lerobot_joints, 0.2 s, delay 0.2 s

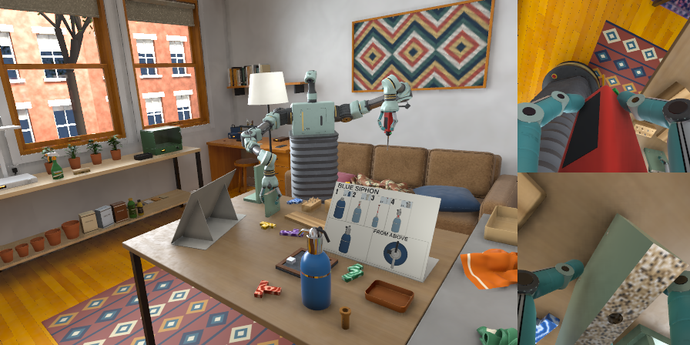R joints 72 36 -90 68 -126 90 -53, 571 -276 70, 0 0 -100, -49 -87 0, 47, tips 0 -32 146, 27 16 146, -27 15 146. L joints 129 63 -110 102 -115 128 9, 417 392 418, 0 0 -100, 96 28 0, 39, tips 0 24 145, 21 -19 145, -28 -7 145. Torso joints 410. Base. Camera 2319 -179 705, -96 -9 -26, -7 100 -7
{"right_j1.pos": 71.9, "right_j2.pos": 35.6, "right_j3.pos": -89.7, "right_j4.pos": 68.1, "right_j5.pos": -126.2, "right_j6.pos": 89.8, "right_j7.pos": -53.4, "right_grip.pos": 33, "right_thumb_x.pos": 0.0, "right_thumb_y.pos": -32.2, "right_thumb_z.pos": 146.5, "right_index_x.pos": 27.2, "right_index_y.pos": 15.8, "right_index_z.pos": 146.2, "right_middle_x.pos": -26.6, "right_middle_y.pos": 15.5, "right_middle_z.pos": 146.4, "left_j1.pos": 129.1, "left_j2.pos": 62.8, "left_j3.pos": -109.9, "left_j4.pos": 101.8, "left_j5.pos": -115.4, "left_j6.pos": 127.5, "left_j7.pos": 8.9, "left_grip.pos": 27, "left_thumb_x.pos": 0.0, "left_thumb_y.pos": 24.3, "left_thumb_z.pos": 144.7, "left_index_x.pos": 20.8, "left_index_y.pos": -19.4, "left_index_z.pos": 144.8, "left_middle_x.pos": -28.4, "left_middle_y.pos": -6.5, "left_middle_z.pos": 144.9, "t1.pos": 409.8, "forward.pos": 0.0, "left.pos": 0.0, "turn_left.pos": 0.0}

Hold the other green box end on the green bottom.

{"right_j1.pos": 69.3, "right_j2.pos": 34.4, "right_j3.pos": -89.3, "right_j4.pos": 65.4, "right_j5.pos": -126.3, "right_j6.pos": 86.9, "right_j7.pos": -53.5, "right_grip.pos": 35, "right_thumb_x.pos": 0.0, "right_thumb_y.pos": -33.3, "right_thumb_z.pos": 146.8, "right_index_x.pos": 28.7, "right_index_y.pos": 16.9, "right_index_z.pos": 146.6, "right_middle_x.pos": -28.3, "right_middle_y.pos": 16.1, "right_middle_z.pos": 146.8, "left_j1.pos": 129.2, "left_j2.pos": 62.8, "left_j3.pos": -109.9, "left_j4.pos": 101.8, "left_j5.pos": -115.4, "left_j6.pos": 127.7, "left_j7.pos": 8.8, "left_grip.pos": 17, "left_thumb_x.pos": -1.0, "left_thumb_y.pos": -12.7, "left_thumb_z.pos": 120.7, "left_index_x.pos": -22.2, "left_index_y.pos": 9.8, "left_index_z.pos": 104.8, "left_middle_x.pos": 22.6, "left_middle_y.pos": 13.5, "left_middle_z.pos": 100.9, "t1.pos": 409.9, "forward.pos": -0.1, "left.pos": 0.0, "turn_left.pos": 0.0}
